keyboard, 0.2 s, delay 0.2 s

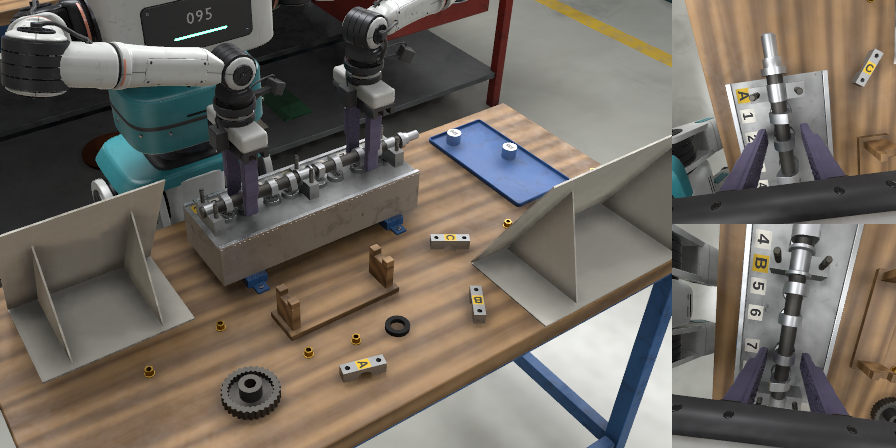R -163 867 1158, 0 100 0, 55 0 -83, 50. L 49 867 1296, 0 100 0, 55 0 -84, 50. Base. Camera 995, 0 62 78, 100 0 0

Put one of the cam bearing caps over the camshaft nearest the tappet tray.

R> r40 L> d3 r33 w5
